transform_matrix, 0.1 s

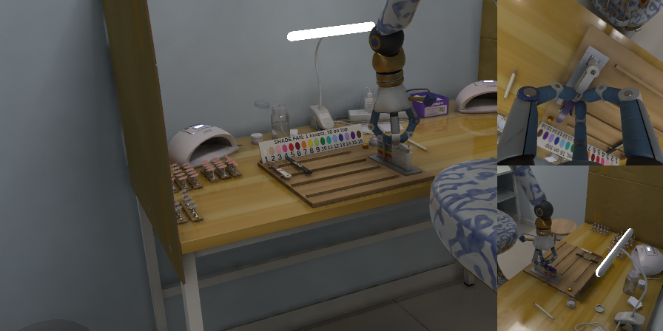R 470 59 70, 5 -13 -99, -9 99 -13, 12, tips 0 -16 134, 11 7 132, -12 8 132. Base. Camera -647 690 477, 92 -22 -33, -26 -96 -8
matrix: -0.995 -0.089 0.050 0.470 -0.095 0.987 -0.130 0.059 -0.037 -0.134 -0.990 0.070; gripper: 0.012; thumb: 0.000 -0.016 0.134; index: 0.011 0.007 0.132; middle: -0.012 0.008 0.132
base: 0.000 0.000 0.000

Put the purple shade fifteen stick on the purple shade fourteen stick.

matrix: -0.995 -0.089 0.050 0.470 -0.095 0.987 -0.129 0.059 -0.038 -0.133 -0.990 0.067; gripper: 0.000; thumb: 0.000 -0.013 0.132; index: 0.010 0.006 0.131; middle: -0.011 0.006 0.131
